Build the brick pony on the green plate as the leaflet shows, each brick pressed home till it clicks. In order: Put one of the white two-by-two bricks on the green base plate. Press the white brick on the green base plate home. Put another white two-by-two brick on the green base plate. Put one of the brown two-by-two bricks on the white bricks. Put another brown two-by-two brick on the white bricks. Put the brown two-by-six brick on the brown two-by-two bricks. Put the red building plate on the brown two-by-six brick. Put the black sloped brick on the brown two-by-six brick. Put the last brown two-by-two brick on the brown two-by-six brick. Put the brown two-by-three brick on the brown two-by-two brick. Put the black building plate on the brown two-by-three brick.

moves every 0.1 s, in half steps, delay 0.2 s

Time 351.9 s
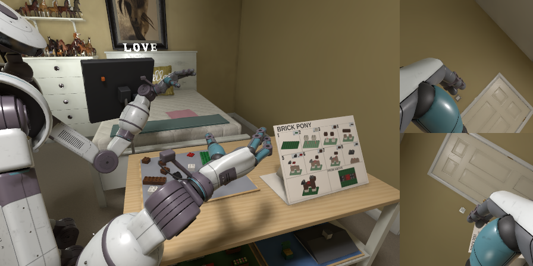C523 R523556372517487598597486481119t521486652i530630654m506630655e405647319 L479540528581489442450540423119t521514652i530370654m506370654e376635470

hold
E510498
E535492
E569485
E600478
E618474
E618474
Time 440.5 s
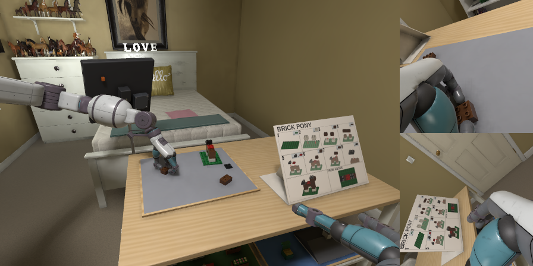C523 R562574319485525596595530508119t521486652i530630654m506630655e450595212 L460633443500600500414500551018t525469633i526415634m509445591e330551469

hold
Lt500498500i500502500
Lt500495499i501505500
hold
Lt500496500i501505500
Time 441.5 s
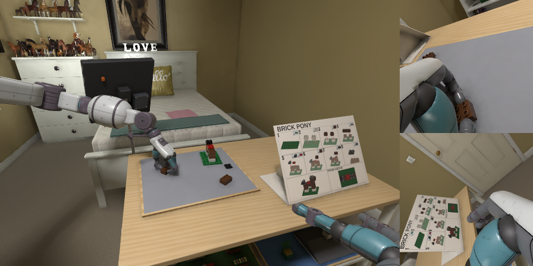C523 R562574319485525596595530508119t521486652i530630654m506630655e450595212 L459633443500600500414500551015t524467633i526418635m508445593e330551469

L505484504502496496500t502485495i503516494m500500496
L512466506506492491500t501485495m500500496
L527456512513486478500i503516493m500500496
L546456518518480464500m500500496
L564456525519474458500
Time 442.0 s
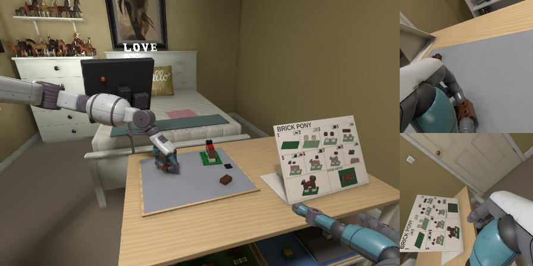C523 R562574319485525596595530508119t521486652i530630654m506630655e450595212 L461628444504600503412503547013t525466633i526419635m508445586e329550469

L579454533515468459500m500500496
L598452542506462468500
L611454549494458479500m500499497e565550477
L621458552487458490500
L619464553483460500500
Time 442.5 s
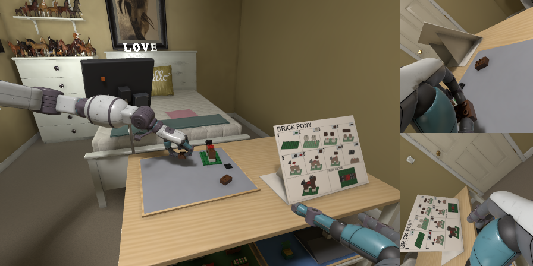C523 R562573319485525596595530508119t521486652i530630654m506630655e450595212 L482616453530594518406526523013t524465633i526419635m508445580e328556467

L606476548479464518500
L588486541475470531500
L570496530478478534500
L551508522483482530500
L531518512490488520500
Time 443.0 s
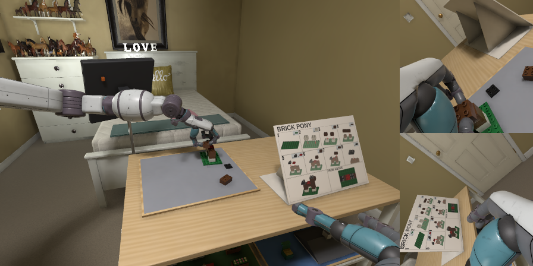C523 R562573319485525596595530508119t521486652i530630654m506630655e450595212 L508610465513599507402514489013t524465633i526419635m508444579e358557461

L515522506496492511500
L502516503
L500504500500498500500
L500500500
hold
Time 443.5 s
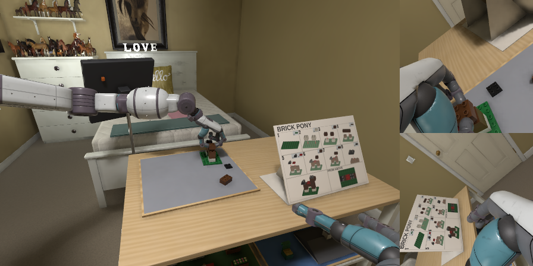C523 R562574319485525596595530508119t521486652i530630654m506630655e450595212 L514614467500600500402500481013t524465633i526419635m508444579e374554456

hold
L501504502500498500500
L502508503501496502500
L501510502e504496499
L500508500
L500508500
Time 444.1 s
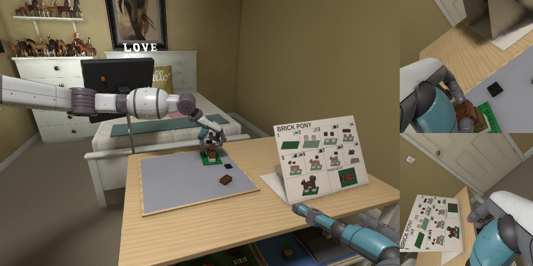C523 R562574319485525596595530508119t521486652i530630654m506630655e450595212 L514614467500600500402500479013t524465633i526419635m508444579e374554456

L500510500
L500512500
L500516500
L500522500
L500526500
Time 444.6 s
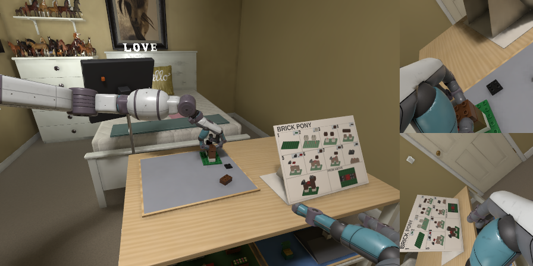C523 R562573319485525596595530508119t521486652i530630654m506630655e450595212 L514616468500600501402500478013t524465633i526419635m508444579e375554455

L500524500
L500526500
hold
hold
L500520500
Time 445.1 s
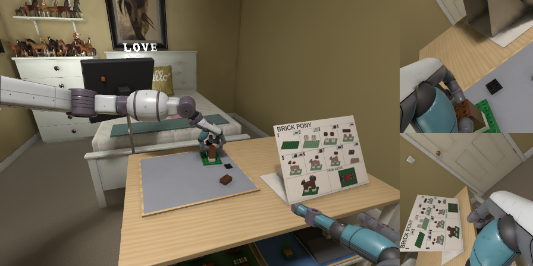C523 R561573318485525596595530508119t521486652i530630654m506630655e450595212 L514618468501600501402501478013t524466632i526419635m508444579e375555455

L500514500
L500510500
L502506499
hold
hold
L500504500t501492497i501508497
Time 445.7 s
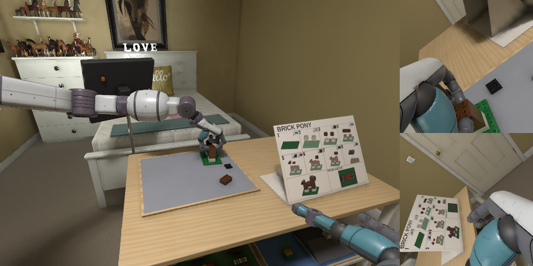C523 R562574319485525596595530508119t521486652i530630654m506630655e450595212 L514617468500600501402500478013t524466632i526419635m508444579e375555455

L500502500t500500499i500501500
L502500499t500501500i500499500
hold
L502498499t500501500i500499500
L500494500t500502500i500499500
L500488500t500506502i499495500m500500501
L500482500t500509501i499491499m500501506
L500472500500502500500t500506500i499493500m500502509
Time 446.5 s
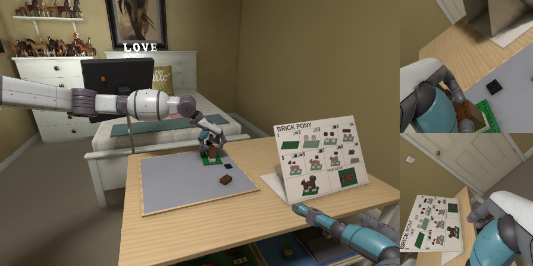C523 R562573319485525596595530508119t521486652i530630654m506630655e450595212 L514616467500600501402500479017t524468633i526417635m508444579e375555455

L499464496502506496500m500502509
L503470480510516483500m500500507e472498516
L506486461518524471500m500499505
L508504447524532465500
L512512439525538466500
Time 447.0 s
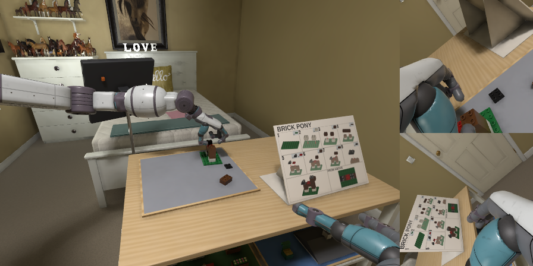C523 R562574319484525596595530508119t521486652i530630654m506630655e450595212 L515609465508600505401508486027t524475633i525409635m508446590e372553457

L519522428520546480500m500500501
L523530420516554495500
L529532419514556505500
L529536421510556510500
L529536431500550523500
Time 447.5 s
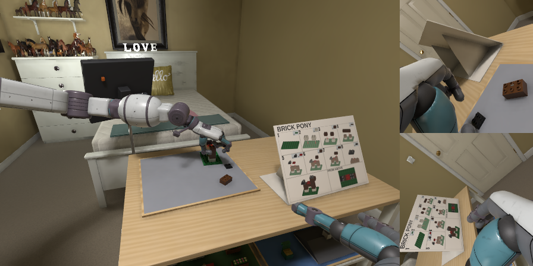C523 R562573319485525596595530508119t521486652i530630654m506630655e450595212 L520613448529594515407524528028t524475633i525409635m508446593e367558458

L527532445492540536500
L527524455489532538500
L523522463489526536500
L514520475492520526500
L508516484495514516500
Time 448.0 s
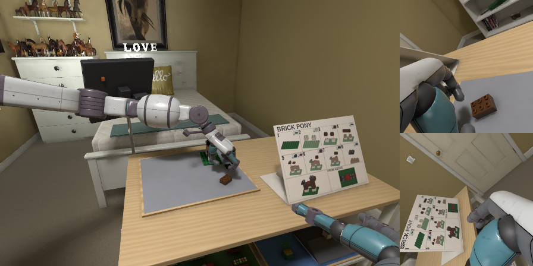C523 R562574319485525596595530508119t521486652i530630654m506630655e450595212 L526621432511599504421506561028t524475633i525409635m508446593e388554448

L502508493
hold
hold
hold
hold
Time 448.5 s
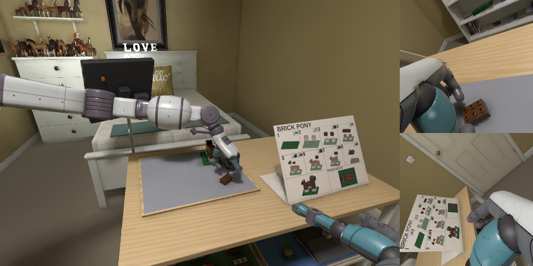C523 R562573319485525596595530508119t521486652i530630654m506630655e450595212 L527624429501600500426500567028t524475633i525409635m508446593e400552438

L506508495500500503500t500496500i500503500
L511518492t500498500i500502500
L512532489t501493499i501507498m500500497
L508540494t500499500i500502500m500501500e513510480
L505534496t500497499i500503499m500500499
L500522500t500494499i501506499m500500497
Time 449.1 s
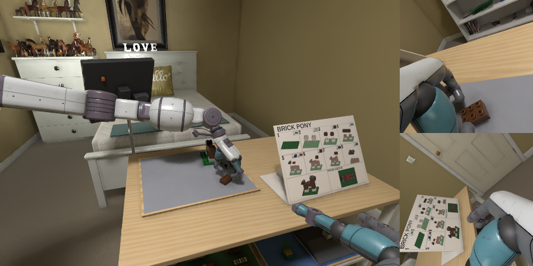C523 R562574319485525596595530508119t521486652i530630654m506630655e450595212 L529628428499600500426499567023t524472633i525412635m508445592e403553435

L498512501t500501501i500499501m500500501
Lm500500502
Li499495501
hold
Lt500498500i500502500
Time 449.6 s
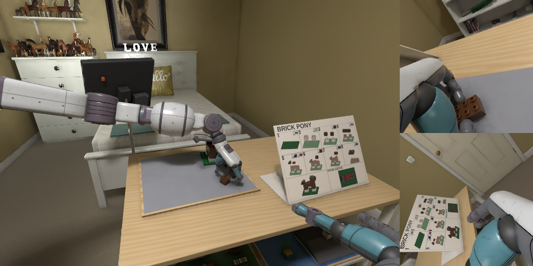C523 R562573319485525596595530508119t521486652i530630654m506630655e450595212 L529633428499600500426499567019t524470633i525414635m508446592e405555433

Lt500495499i501505500
hold
Lt500496500i501505500
Li500505500
Lt500500499i500503499
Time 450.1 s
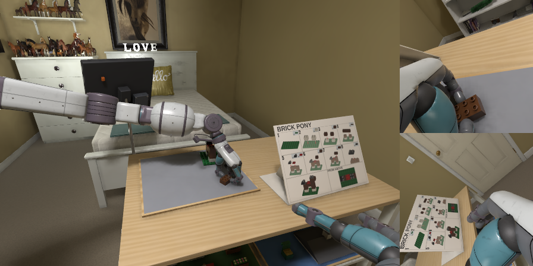C523 R562574319485525596595530508119t521486652i530630654m506630655e450595212 L529633427499600500426499567015t525467633i526417635m508446593e405555433

Lt500494497i501508496m500500497
Lt501487495i502513494m500501496
L500498500t501486495i502513494
L498488501500496497500t502484495i503516494m500500496
L496476505502492493500i503516493m500500496
